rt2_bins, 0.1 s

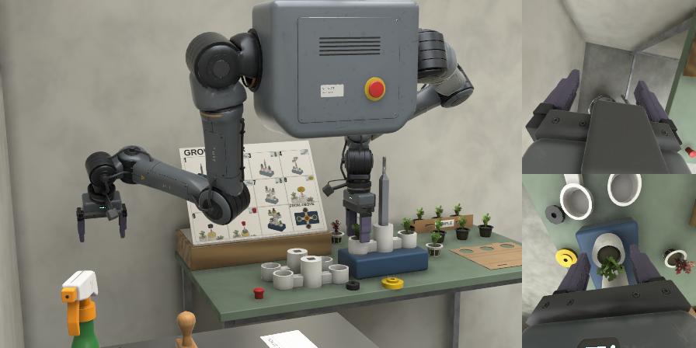R 308 -222 112, 0 0 -100, 100 2 0, 66. L 448 460 151, 43 0 -90, 0 -100 0, 94. Base. Camera -1333 606 624, 93 -31 -18, -32 -95 -2

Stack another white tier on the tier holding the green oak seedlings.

0 128 129 142 128 128 128 76 128 128 128 128 128 128 0 128 128 128
